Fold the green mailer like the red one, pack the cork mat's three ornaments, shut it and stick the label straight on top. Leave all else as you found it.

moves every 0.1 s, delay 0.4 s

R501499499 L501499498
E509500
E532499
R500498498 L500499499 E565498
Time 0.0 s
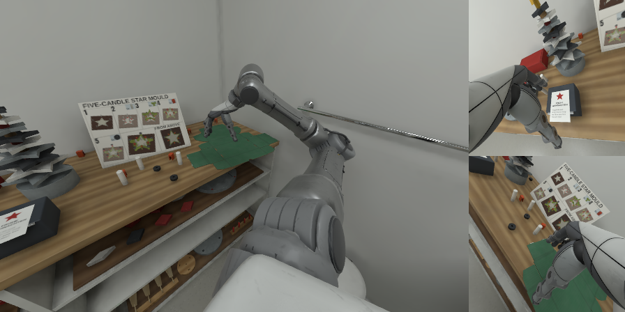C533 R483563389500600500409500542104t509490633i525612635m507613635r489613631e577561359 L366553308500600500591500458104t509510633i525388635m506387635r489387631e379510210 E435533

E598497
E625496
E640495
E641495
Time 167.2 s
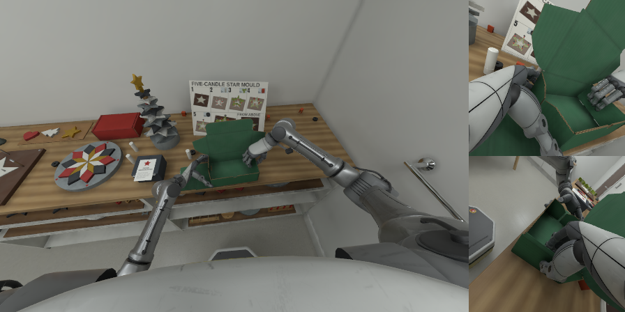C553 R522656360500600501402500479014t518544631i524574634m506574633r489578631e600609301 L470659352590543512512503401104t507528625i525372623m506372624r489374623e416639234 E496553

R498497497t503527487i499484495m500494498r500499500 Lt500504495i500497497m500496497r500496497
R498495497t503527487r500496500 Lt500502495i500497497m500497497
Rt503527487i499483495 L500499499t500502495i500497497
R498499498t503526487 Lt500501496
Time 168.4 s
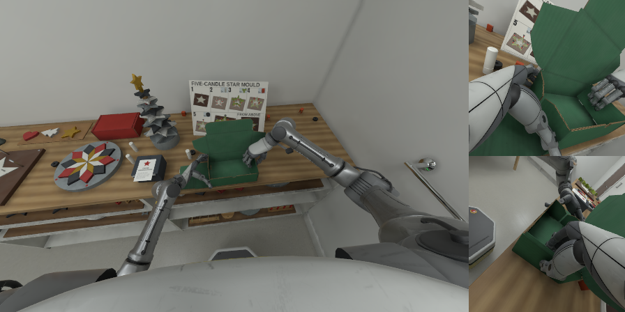C553 R522656359500600500402500479013t518545631i524575635m507574634r489574631e601608301 L470659351590542511511503401104t507530621i525365618m507366620r489369618e416639233 E496553

Rt502526487 L500500500t499491505i499502501m500502500
Rt502526487 Lt499488507i499504502m500503501
Rt502526487 L500500501t499488506
Rt501520490i500486496m500495498 Lt499490506r500501500
Rt500514494i500490498m500497499 Lt499495503i500501500m500501500
Rt500508497i500495499m500499500 Lt499497502
Rt500501500i499499500m500499500 Lt499497502
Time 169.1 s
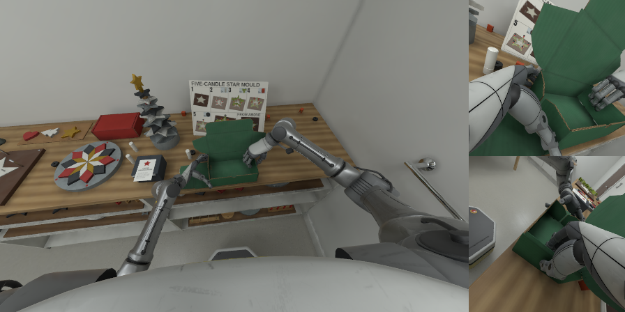C553 R522656359500600500402500479013t518546632i524575635m507574634r489574631e601608301 L470659351590542511511503401104t507529622i525366619m507367620r489368619e416639233 E496553

Rt500501500i499500500m500501500r500501500 Lt499497502i500500501
Rt500501500i500501500 Lt499496502
Rt500501499m500501500r500502500 Lt499496502
Rt500501499i500501500m500501500r500502500 Lt499497502i499502501m500500501
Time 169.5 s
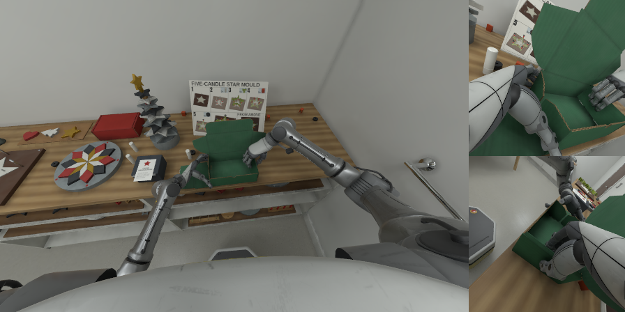C553 R522656359500600500402500479015t518544632i524576635m507575634r489574631e601608301 L470659352590542511511503401104t507530622i525366618m507366620r489369619e416639233 E496553

Rt500501499m500501500r500501500 Lt499496502
Rm500501500r500499500 Lt499497502
R499501499t500502499r500498500 Lt499496503r500500501
R498502500r500498500 Lt499496503m500501500
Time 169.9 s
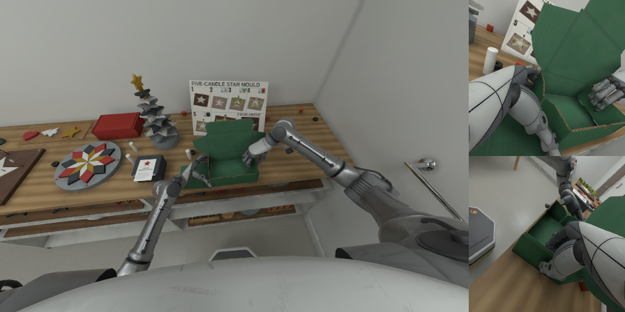C553 R522656359500600500402500479019t517542633i524578635m507576634r489576631e601608301 L470659352590542511511503401104t507530622i525365619m507367620r489369619e416639233 E496553

R498504501500501500500r500498500 Lt499496503r500501501
R498504501t501503499 Lt499497502
R498504501500501500500t501504498i500499499 Lt499497502i500502501
R498504501500501500500t501505498 Lt499497502
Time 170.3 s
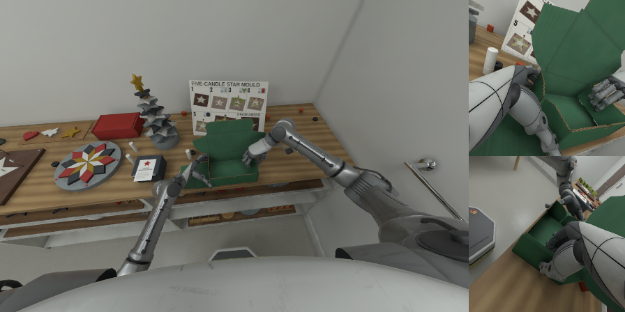C553 R522656359500600500402500479021t517541632i523578635m507577634r489575631e601608301 L470659352590542512512503401104t506530622i525366619m507366621r489369620e416639233 E496553

R498504500500501500500t501506498 Lt499497501
R498503500t499494502i502502501m500501501r500501500 Lt499498501m500501501
Rt499492502i502503501m500497501 Lt499498501
Lt499498501
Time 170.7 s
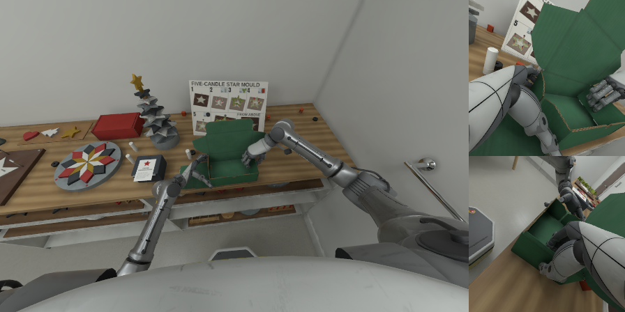C553 R521658360500600500402500480022t517540632i523578635m507578634r489574631e600609301 L470659352590542512512503401104t506530623i525366619m507366620r489370620e416639233 E496553

Rt499500500i500499500m499500500 Lt499498501
Rt501514496i499492499m500498499r500499500 Lt499498501
Rt503527490i499484497m500494498r500497499 Lt499499501
Rt504534485i498481495m500490497r500495499
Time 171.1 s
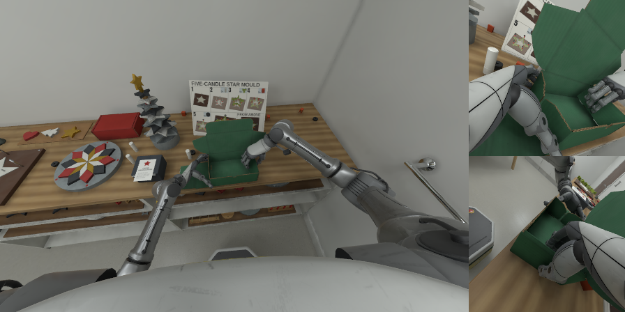C553 R521659360500600500402500481028t516534634i525580635m507577635r489575631e599610301 L470659352590542512512503401104t506530623i525366619m507367621r489370620e416639233 E496553

Rt503529486m500490497 Li500500501
Rt502528487i498482494m499489496r500496499 Li500498499
Rt502526488r500496499 Lm500499499
Rt502526488i499482495r500496499 Lt500498501
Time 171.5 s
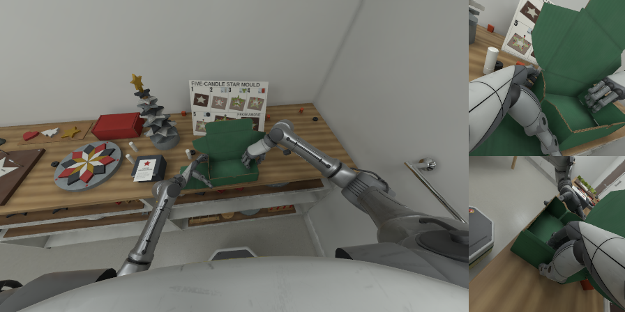C553 R521659360500600500402500481019t517540632i525575635m507575635r489573631e599610301 L470659352590542512512503401104t506531623i525367619m507367621r489370620e416639233 E496553

Rt501527488i499483495m500491497
Rt501527487
Rt501527487 Lt500496502
Rt501526488r500497499 Lt500495503i500501501m500501501
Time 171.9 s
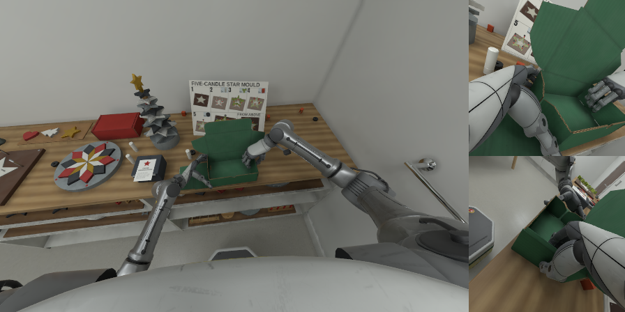C553 R521659360500600500402500481014t517542632i524573634m506572634r489571630e599610301 L470659352590542512512503401104t506531623i525365619m507367621r489370620e416639233 E496553

R499499498t501526488 Lt500495503
Rt501526488 L501499500t500495503
Rt500526488 Lt500496502
R499498499t500526488 Lt500497502
Rt500526488 Li500499500
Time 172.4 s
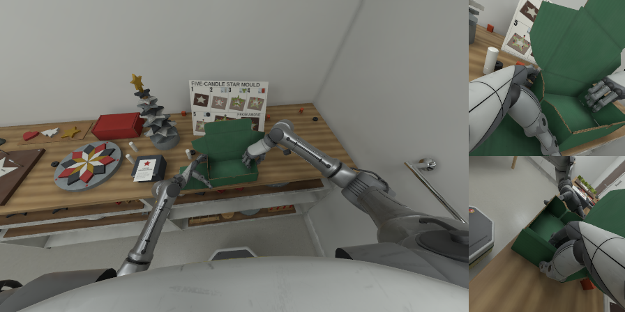C553 R521659360500600500402500481013t517543632i525572634m506572634r489571630e599610301 L470659352590542512511503401104t506531622i525365619m507367621r489370620e416639233 E496553

R499497499t500526488 Lt500498501i500499499m500499499
R499496498500500502500t500526488
R500495498499500505500t500526488
R501495499498500509500t499526488
R501495500498501511500t499525488 Lt500498499i500502502r500496497
R500497500499501508500t499525488r500496499 Lm500500501
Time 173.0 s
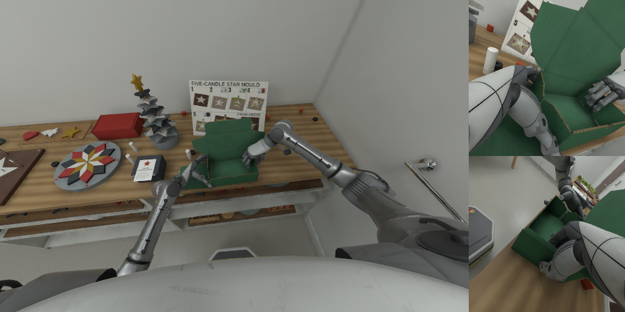C553 R521659360500600500402500481013t517543632i525572634m506572634r489571630e599609300 L470659352590542512511503401104t506531623i525365619m507367621r489370620e416639233 E496553

R499499499500500502500t499525488 Lt500498499r500497497
R497501498501500495500t498525489
R496502498502500490500t498525489 Li500501501
R497502498502500490500t498525488 Lt500497501
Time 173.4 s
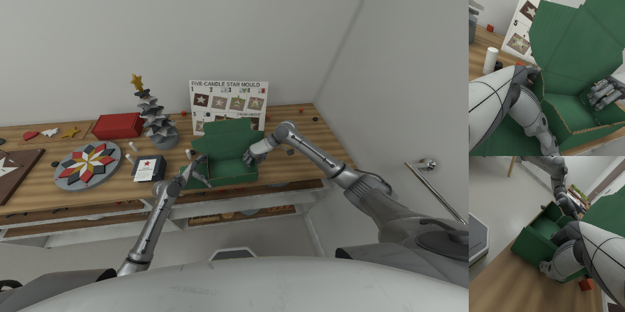C553 R521657360490599498402489481012t518543632i525572634m506572634r489571630e601610298 L470659352590542512511503401104t506533621i525365619m507366620r489369620e416639233 E496553

R498500499501500494500t499528487i498483494m500490497
R498499499501500498500t499528487m500491497
Rt498528487i498484495 Lt500497501
R499499498t498528487
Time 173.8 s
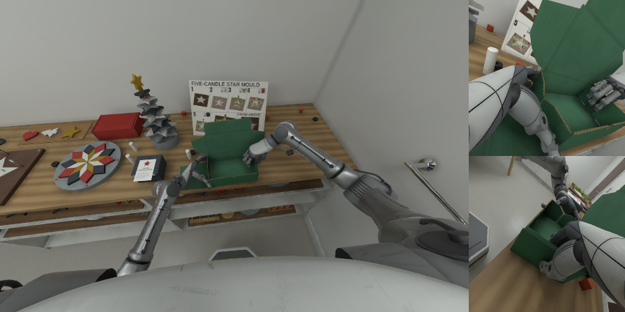C553 R521658360495600499402495481012t517543632i525571634m506571634r489570630e600610299 L470659352590542511511503401104t506533619i525366620m507366621r489366617e416639233 E496553

R499499498499500503500t498528486 Li500502501
R500499499498500508500t498528486r500497500 Lt500498501
R501499499498500512500t498528486
R501498499498500514500t498528486 Li501502501
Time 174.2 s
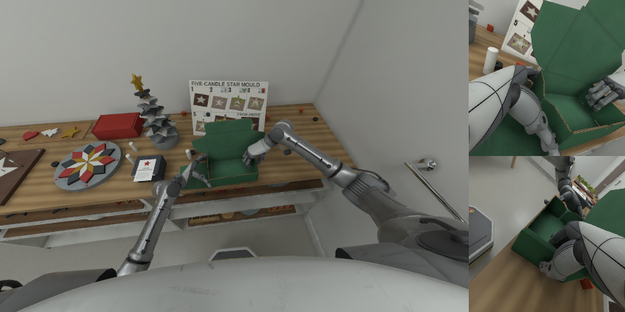C553 R521659360500600500402500481011t517543632i524570634m506569634r489569630e599609300 L470659352590542511511503401104t506532620i525366620m507366621r489366617e416639233 E496553

R501498499498500512500t497527487r500496499 Lt500498502
R500497499498500508500t497527488r500495498
Rt497526488r500494498 Lt500497502
R498498499500500501500t496526488i499484494
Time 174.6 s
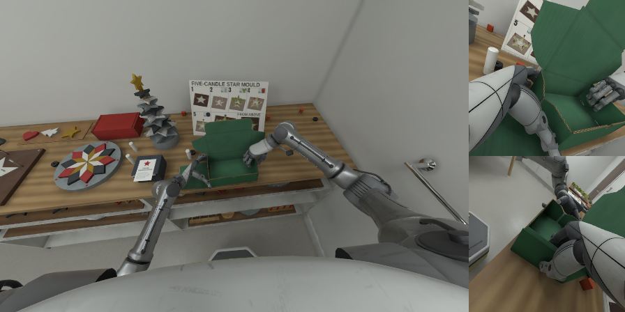C553 R521659360491600498402490481010t518543632i524570634m506570634r489569631e601610298 L470659352590542511511503401104t506532620i525366620m507366621r489366617e416639233 E496553

R497499499501500497500t496526488
R496500498502501492500t496526488 Li499502501
R496500498503501488500t496526487
R496501498503500487500t496527487
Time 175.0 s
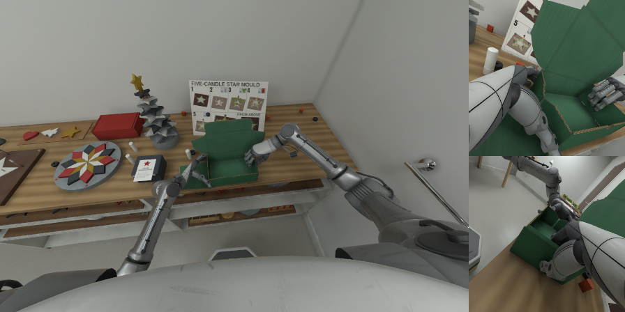C553 R522658360479598496404479481010t518544632i524570635m507570634r489569631e601611297 L470659352590542512511503401104t506532620i526367620m507366621r489366617e416639233 E496553

R496501498503500489500t496527487 Lt500496503
R497500498501500494500t496527487i498486495
Rt495527487m500494498 Li501501502
Rt495527487m500495498
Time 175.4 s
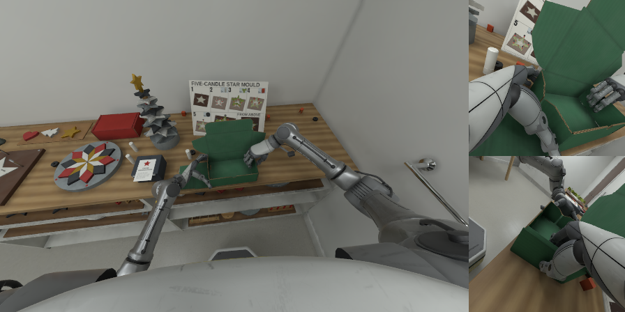C553 R521659360490599498402490482010t517543632i525569634m507569634r489568631e601610298 L470659352590542512511503401104t506532620i525367620m507366621r489366617e416639233 E496553

Rt495527487i499487496
Rt495527487 L500498499t500500499i501499498m500497497r500497498
Rt495527487 L498498499
Rt495529486i498486495m500493498 L490497498500500500500t500498500i501501499m500500499r500499500
